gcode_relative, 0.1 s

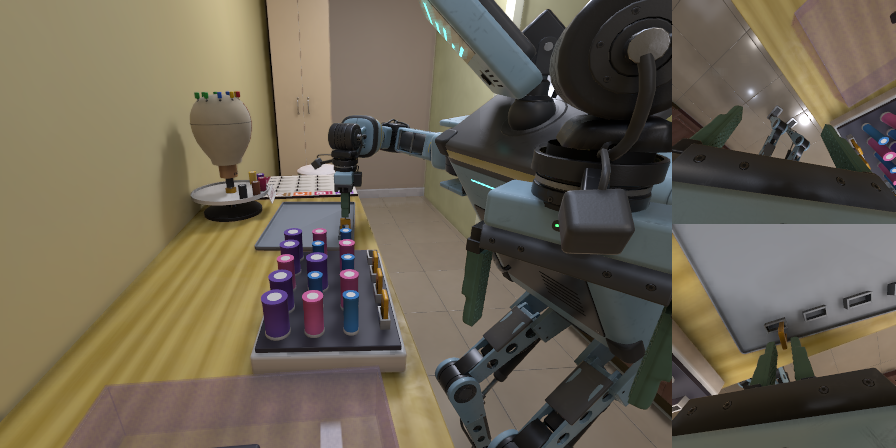R 362 -378 81, 0 0 -100, -40 -92 0, 21. L 404 331 219, 0 0 -100, 47 -88 0, 110. Base. Camera 619 498 414, -23 -90 -38, -97 26 -2

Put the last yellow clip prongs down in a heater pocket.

T1 G91 G1 X-0.1 Y-0.2 Z-10.3
